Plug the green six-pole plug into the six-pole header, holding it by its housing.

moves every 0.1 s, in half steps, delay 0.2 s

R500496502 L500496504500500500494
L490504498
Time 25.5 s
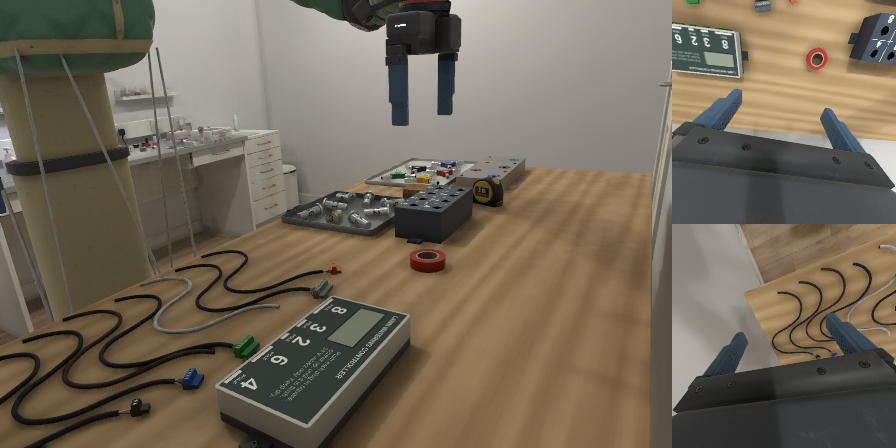C519 R383538374500600500564500576110e273527418 L531520408500600500565500576110e521466535

L476514490500498500489
R498498504 L458528480500494500500
L444536472500492500487
L432544467500492500500
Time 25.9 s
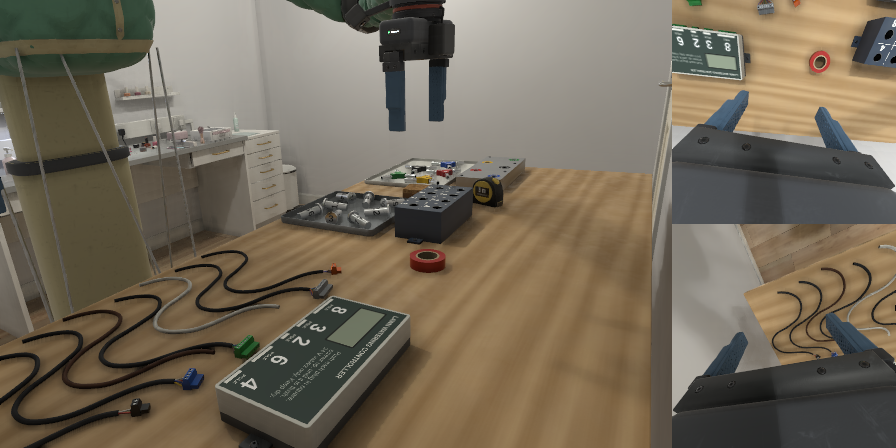C519 R383538374500600500564500576110e274527418 L526523405500600500563500578094e519468532

L426550465498492500487
L424552465498492500500e460542450
L424552463500492500487
L420554461500490500500
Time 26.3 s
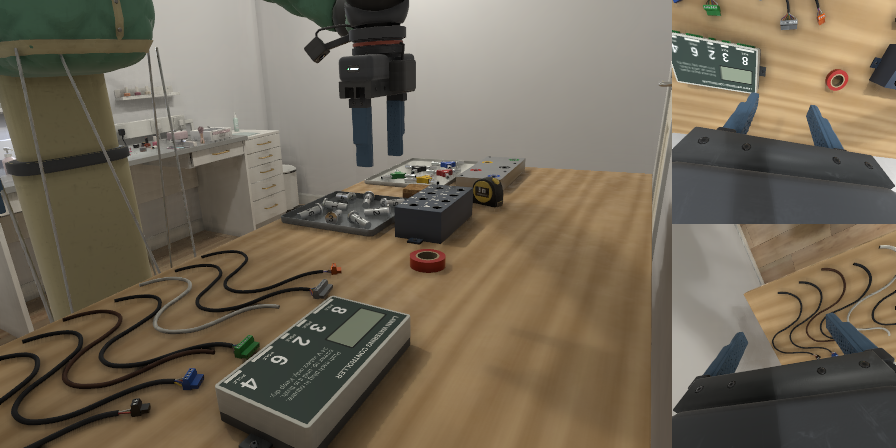C519 R383538374500600500564500576110e274527418 L511534397500600500558500581068e513475524

L426550463498490498489
L424550463498492500500
L422552463500492500500e448536444
L422554461500490500500e444538442
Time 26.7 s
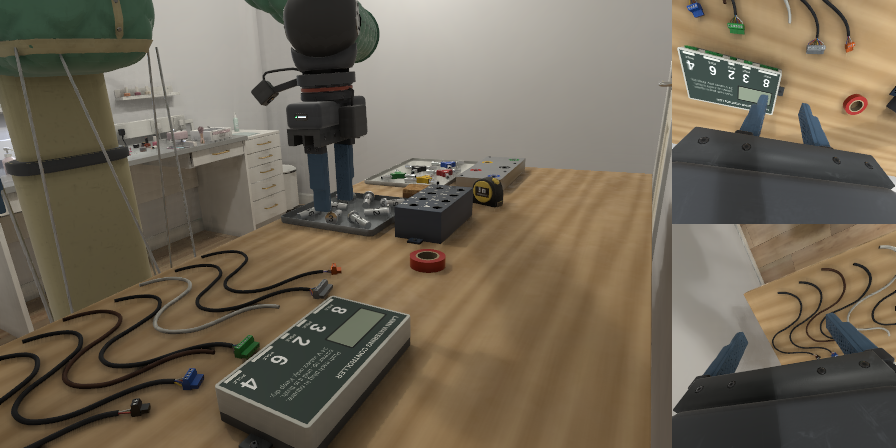C519 R383538374500600500564500576110e274527419 L494546388500600500552500585044e504482515

L422554461500490500500e442534442
L426556465498490500500e442530446
L430558467498492500500e440530448
L440562472500492500500
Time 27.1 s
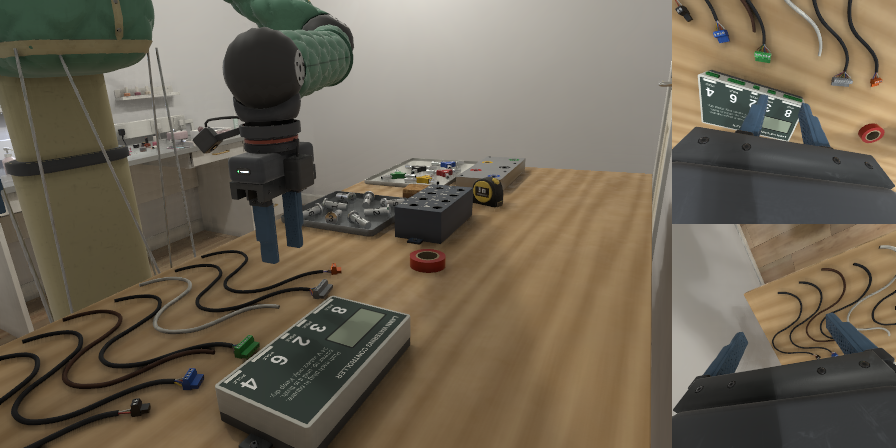C519 R383538374500600500564500576110e274527418 L478558379500600500546500589044e493490505

L452560478500492498500
L468556486498494500500
L484546494
L494530498
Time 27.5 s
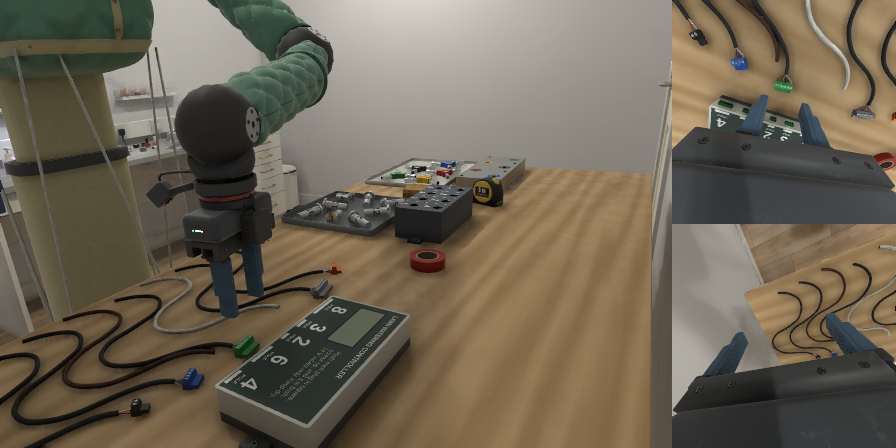C519 R383538374500600500564500576110e274527418 L467572374500600500541500591044e484495498

L496516502
L498508502
hold
hold
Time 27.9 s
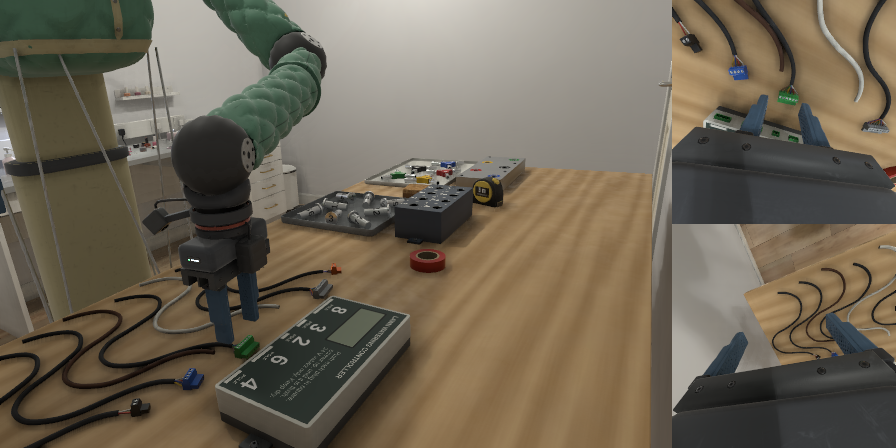C519 R383538374500600500564500576110e274527418 L466577373500600500541500591044e481497497

hold
hold
L500494504
L500492506
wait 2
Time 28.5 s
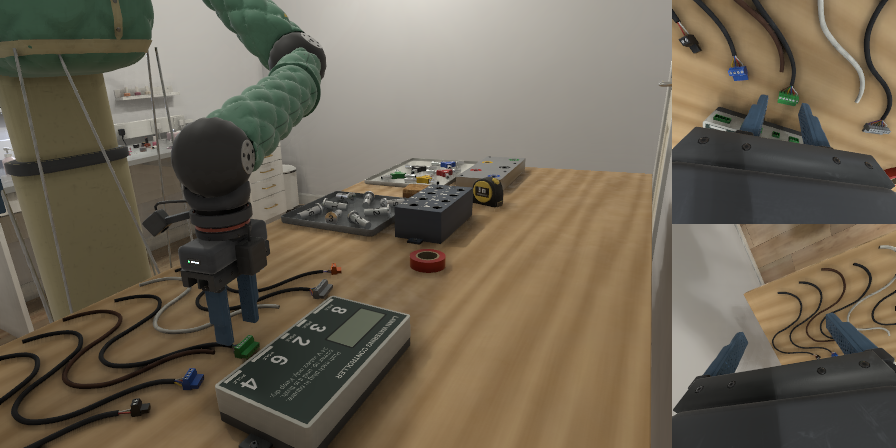C519 R383538374500600500564500576110e274527418 L466577373500600500541500591044e482497497

hold
L498504510
L498514516
L500524514500498498500
L500526508
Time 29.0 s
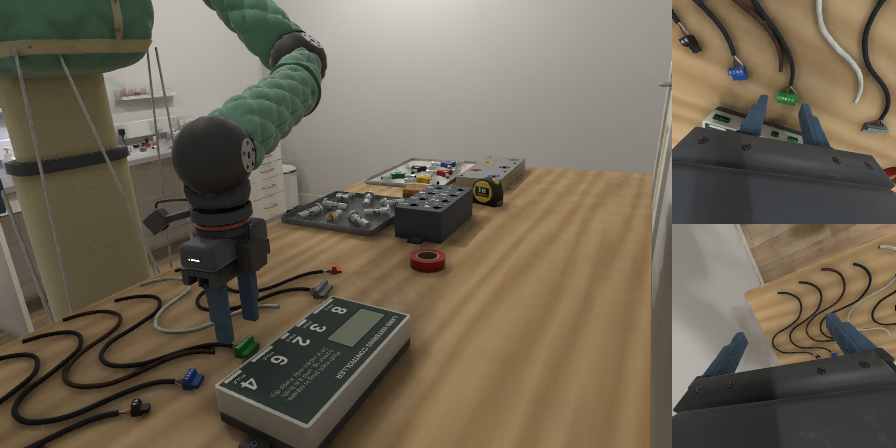C519 R383538374500600500564500576110e274527418 L466579375500600500541500591044e482497498

L500524506
L500516504e480510488
L500508502
L498504502
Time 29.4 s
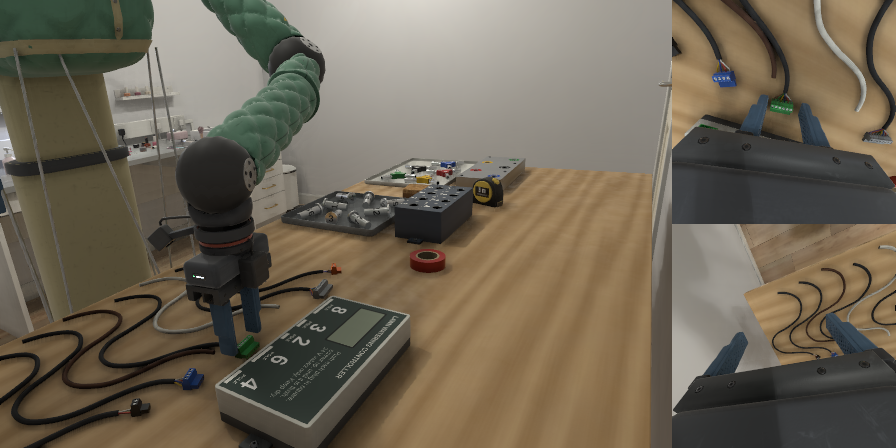C519 R383538374500600500564500576110e274527418 L466584376501600500540500592044e480499499

hold
hold
L500498502500500500460
L500498502500500500460
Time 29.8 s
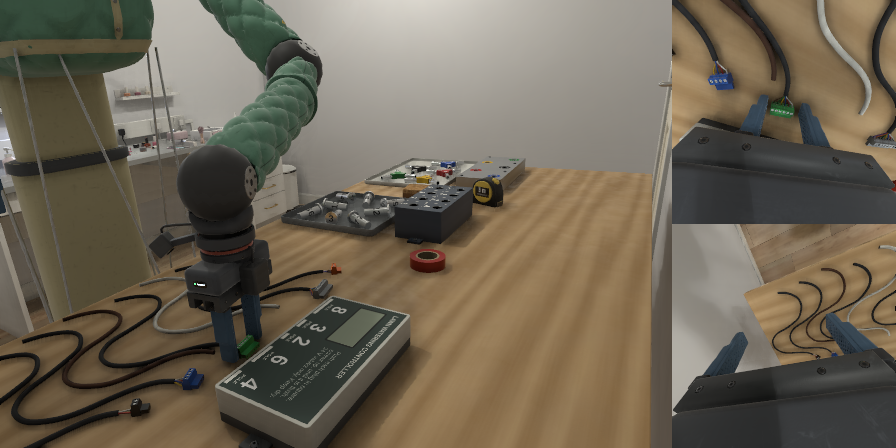C519 R383538374500600500564500576110e274527418 L466585376501600500540500592044e479500498

L500496502500500500460
L500496504500500500490
L500496504500500500490
L500496504500500500490
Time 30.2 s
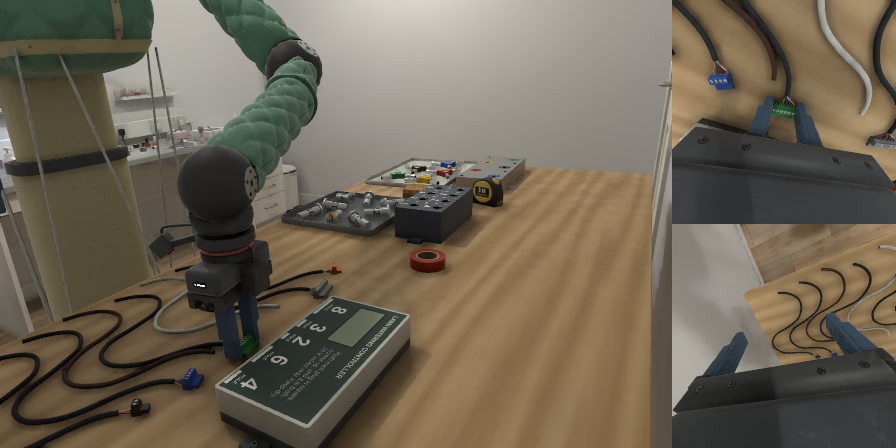C519 R383538374500600500564500576110e274527418 L466585376501600500540500592030e479500498

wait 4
L498486502500502500500
L498472498500504500500
L500462486498510500500
L500462470498516502500
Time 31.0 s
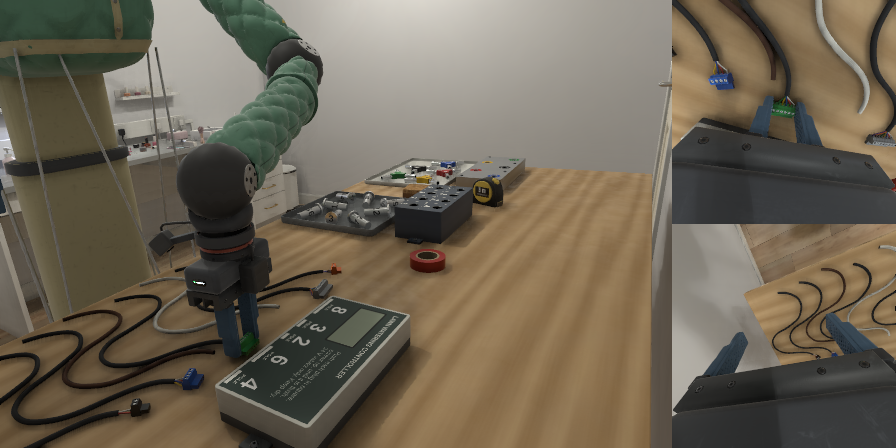C519 R383538374500600500564500576110e274527418 L466583375501600500541499591030e480499498

L502474456500518502500
L502492452500516500500
L506498462500512500500
L508498476
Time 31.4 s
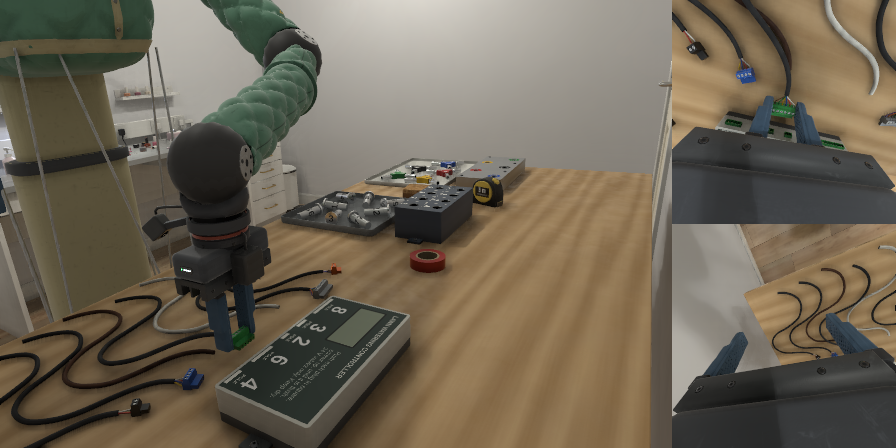C519 R383538374500600500564500576110e274527418 L466578367500600500552500585030e478494490

L506498492498502500500
L506498500
hold
L500496502
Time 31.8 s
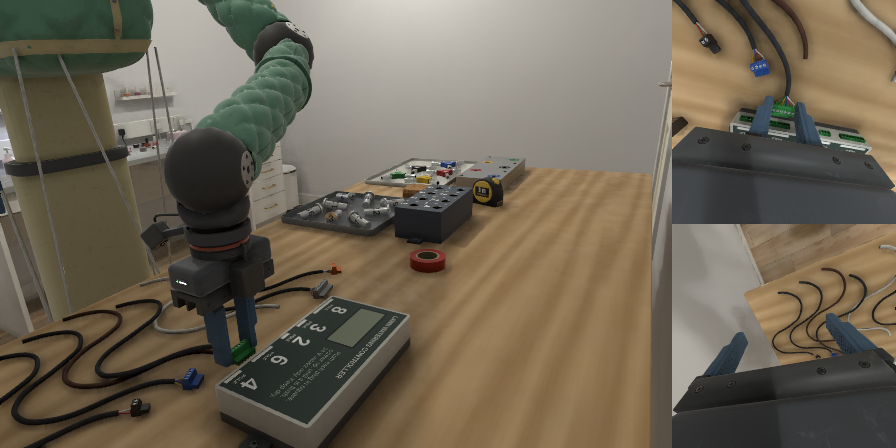C519 R383538374500600500564500576110e274527418 L468579363500600500555501584030e476492487

R500498502
hold
hold
hold
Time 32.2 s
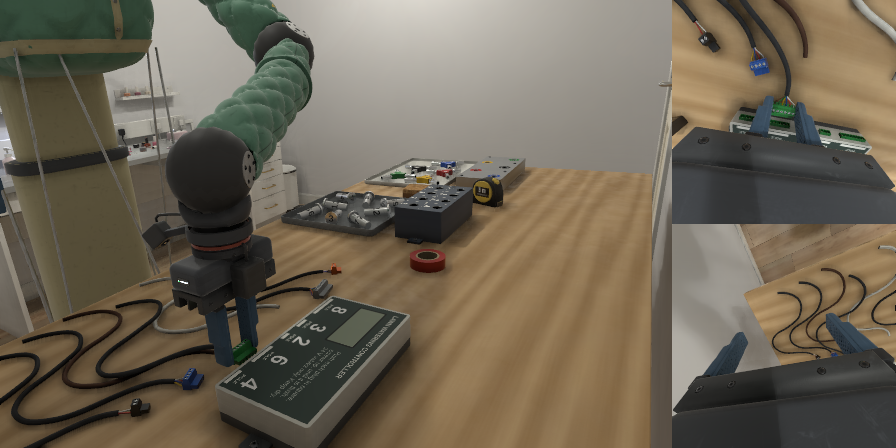C519 R383538374500600500564500576110e274527418 L468579363500600500554501584030e476492486

hold
hold
hold
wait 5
L502496502500502500500
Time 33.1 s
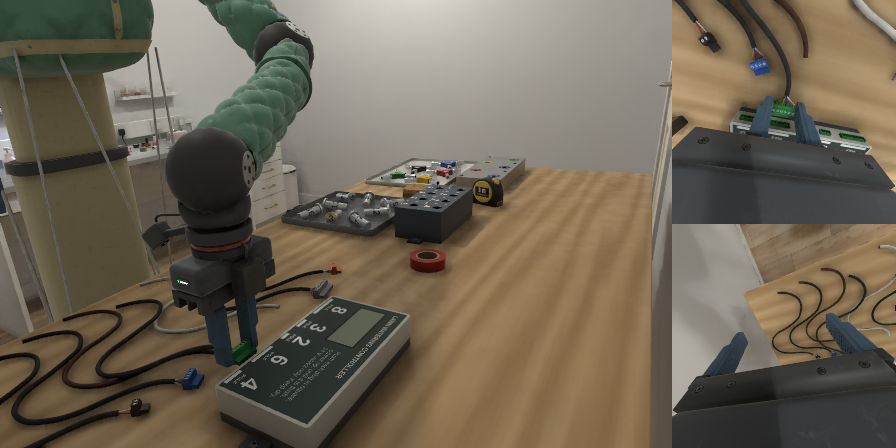C519 R383538374500600500564500576110e274527418 L468579363500600500554501584030e476492486

L504494500
L506494496500502498500
L508496496
L508496498
L508496498
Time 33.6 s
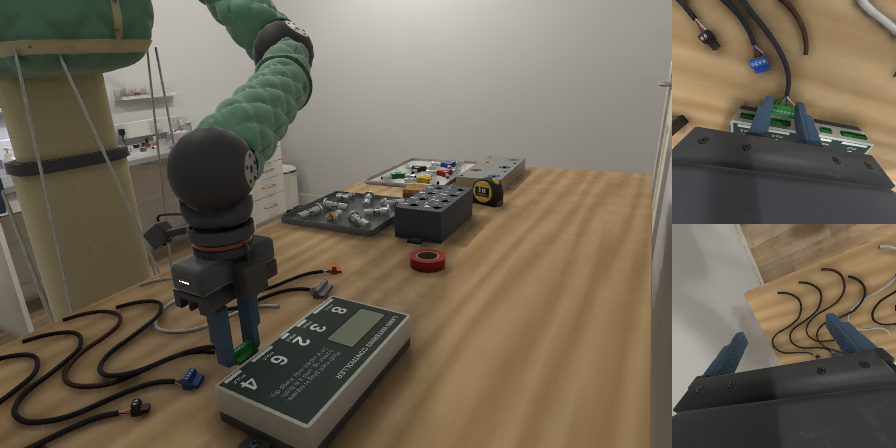C519 R383538374500600500564500576110e274527418 L469579362500600500556500583030e475491485

L506496498
L506496498
L506496500
L508496498
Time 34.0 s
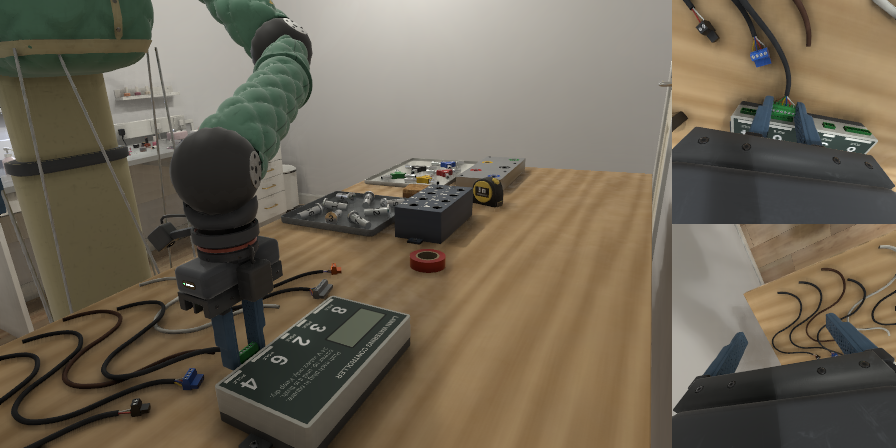C519 R383538374500600500564500576110e274527418 L470579361500600500556500583030e475491484

L500496504500500500500
hold
L496496504
hold
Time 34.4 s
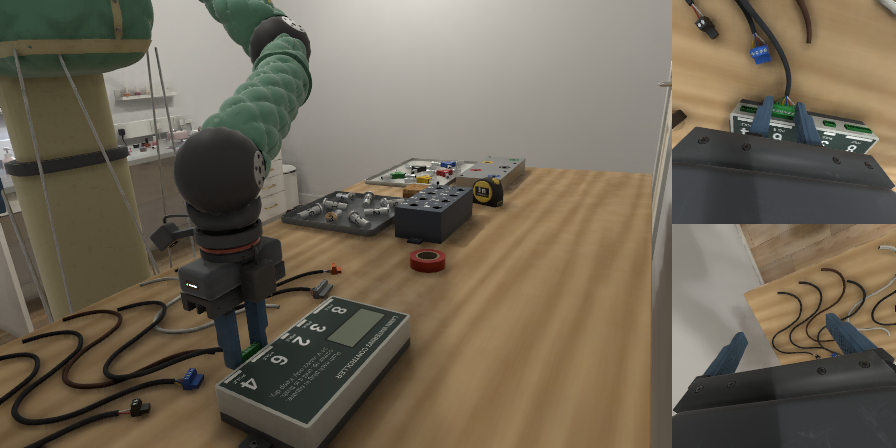C519 R383538374500600500564500576110e274527418 L471579361500600500556500583030e475491484

hold
hold
hold
L500496502
L504496502
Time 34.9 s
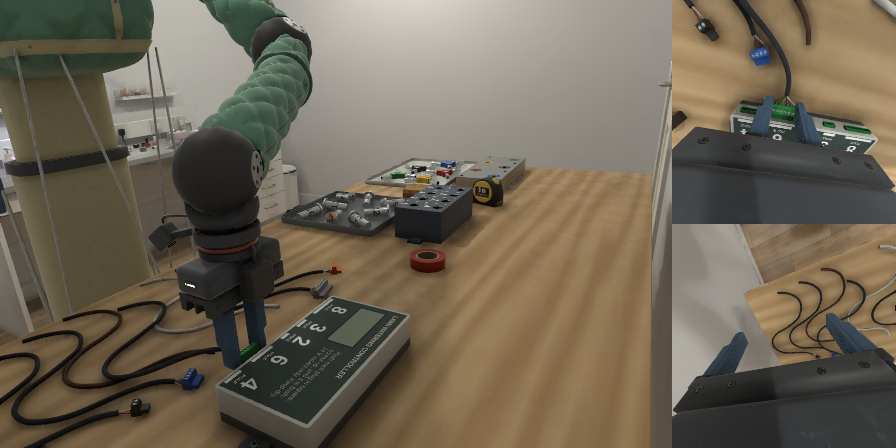C519 R383538374500600500564500576110e274527418 L470579361500600500556500583030e475491484

L504496500
L506496500
L504496498
L504496498
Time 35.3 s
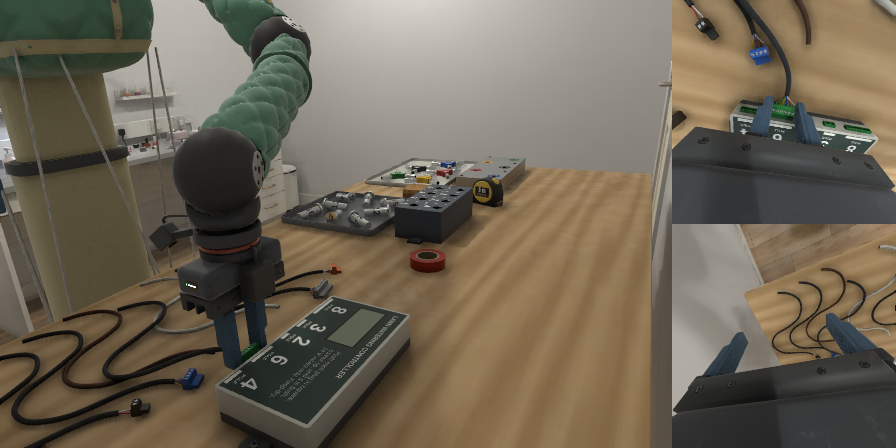C519 R383538374500600500564500576110e274527418 L471579361500600501556499583030e475490483

L504496500
L500496504
hold
hold
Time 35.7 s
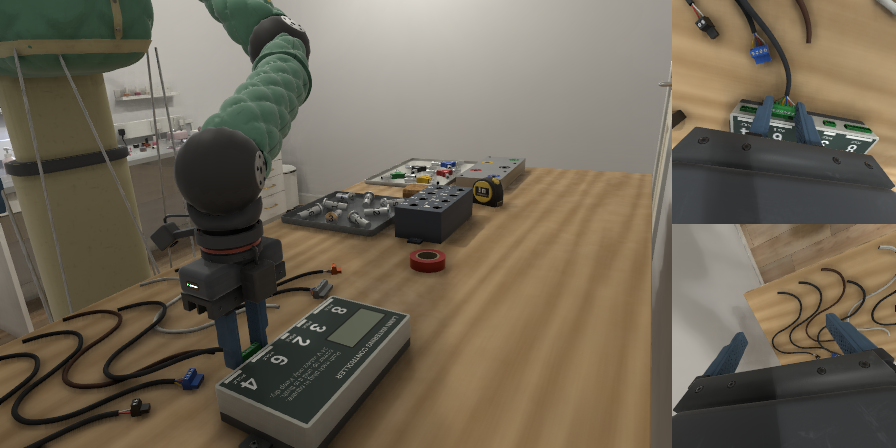C519 R383538374500600500564500576110e274527418 L471579361500600501556500583030e475490483

hold
L500496502
hold
L500496502500500500510
L500496502498500500509
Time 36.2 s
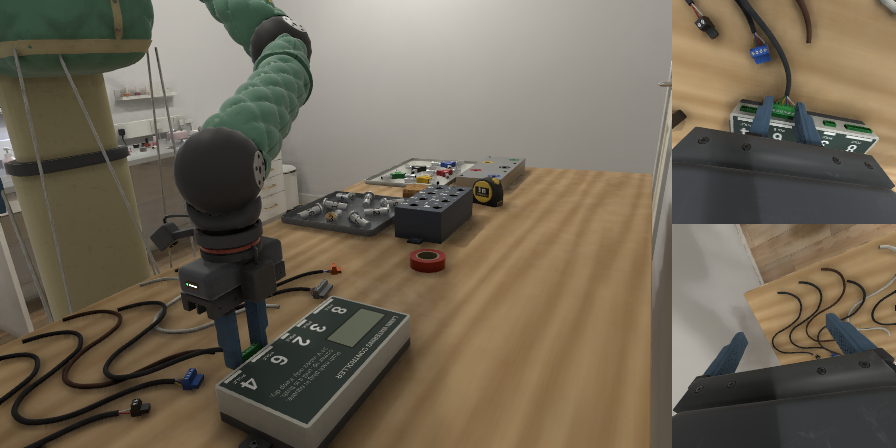C519 R383538374500600500564500576110e274527418 L471579361500600500556500583030e475490483

hold
hold
L496496506
L494494508
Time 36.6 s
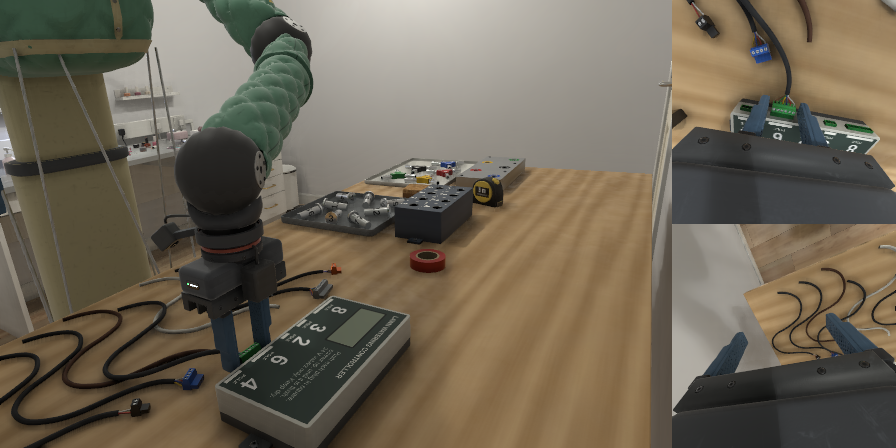C519 R384538374500600500564500576110e274527418 L471579360500600500556500583040e475490484

L492494508
L490494508
L490494508
L490492508
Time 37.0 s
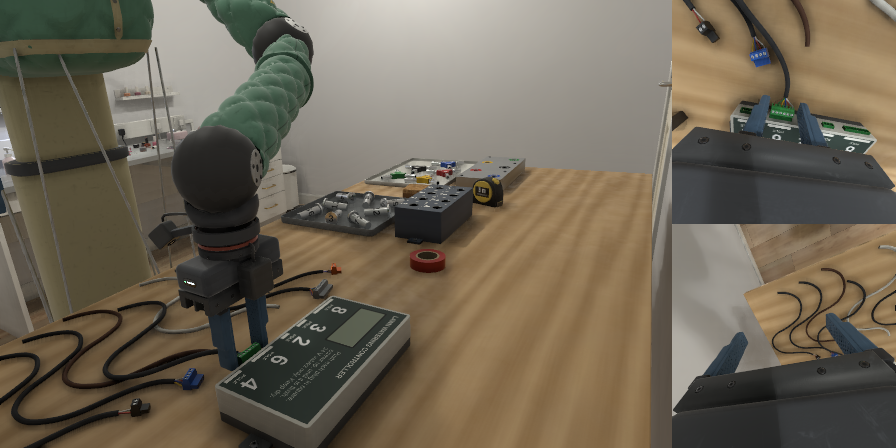C519 R383538374500600500564500576110e274527418 L470578362500600500556500583039e476491485

L492494506
L494496506
hold
L498494504500500500477
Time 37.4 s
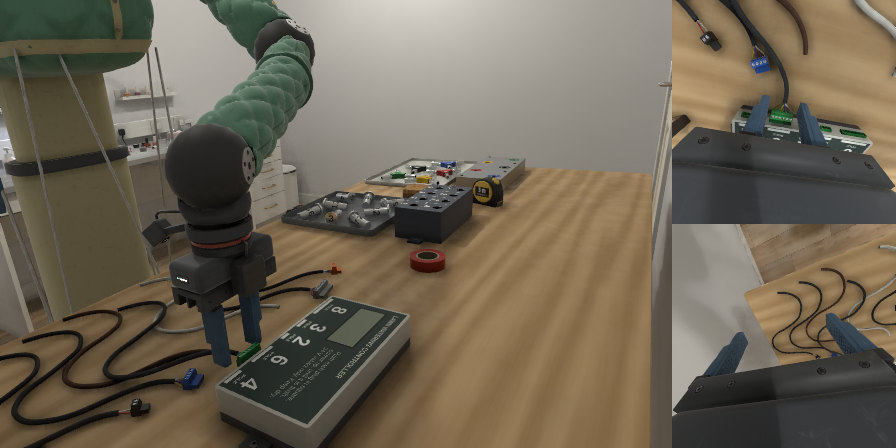C519 R383538374500600500564500576110e274527418 L468578363500600500556500583039e476491486

hold
hold
hold
L502496502
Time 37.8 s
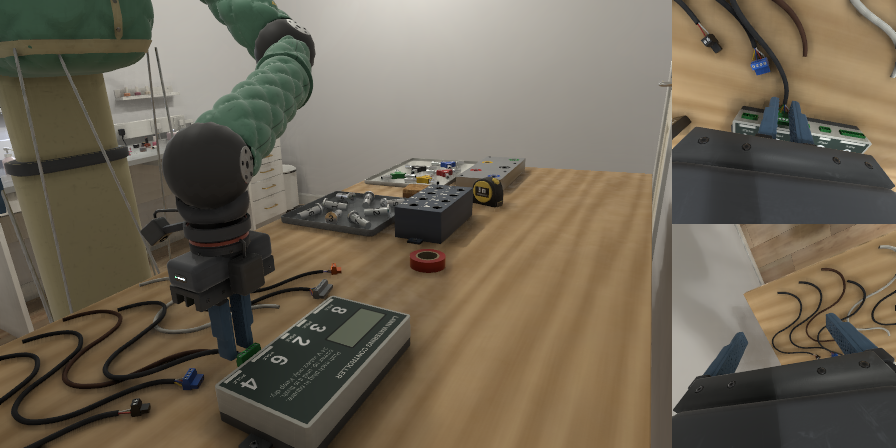C519 R383538374500600500564500576110e274527418 L468578363500600500556500583016e477491486

L506496500
L508496498
L508496498
L508496496
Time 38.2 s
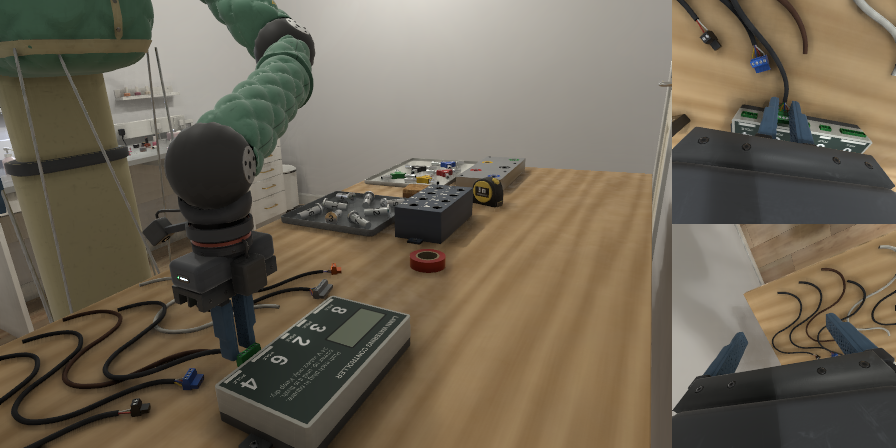C519 R383538374500600500564500576110e274527418 L469578362500600500556500583016e476491485

L510498494
L512500494
L516500492
L518498490
